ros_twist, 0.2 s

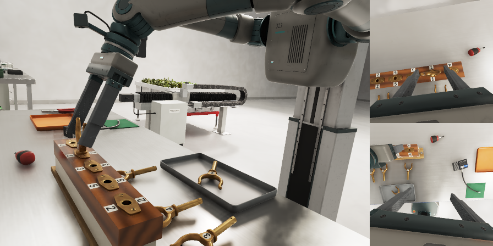R 682 -27 297, 0 0 -100, 0 -100 0, 128. L 841 196 128, 41 8 -91, 19 -98 0, 82. Camera 873 724 274, -43 -88 -22, -90 42 8

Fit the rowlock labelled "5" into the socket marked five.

right_twist: {linear: {x: 0.000, y: 0.000, z: 0.000}, angular: {x: 0.00, y: 0.00, z: 0.00}}
right_gripper: {position: 0.128}
left_twist: {linear: {x: 0.000, y: 0.000, z: 0.000}, angular: {x: 0.00, y: 0.00, z: 0.00}}
left_gripper: {position: 0.082}
